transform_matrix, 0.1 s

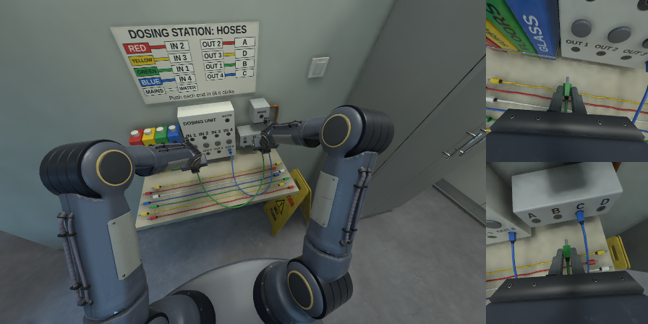R 616 -261 154, 56 -6 -83, -11 -99 0, 14. L 611 72 110, 50 4 -86, 7 -100 0, 16. Base. Camera 51 -21 706, 66 -17 -73, -25 -97 0
right matrix: 0.824 -0.108 0.556 0.616 -0.088 -0.994 -0.064 -0.261 0.559 0.004 -0.829 0.154; gripper: 0.014
left matrix: 0.861 0.073 0.503 0.611 0.061 -0.997 0.040 0.072 0.505 -0.004 -0.863 0.110; gripper: 0.016
base: 0.000 0.000 0.000

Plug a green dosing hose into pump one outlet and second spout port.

right matrix: 0.829 -0.021 0.558 0.643 -0.016 -1.000 -0.014 -0.257 0.558 0.003 -0.830 0.147; gripper: 0.000
left matrix: 0.861 0.012 0.508 0.642 0.014 -1.000 0.000 0.067 0.508 0.007 -0.861 0.102; gripper: 0.000
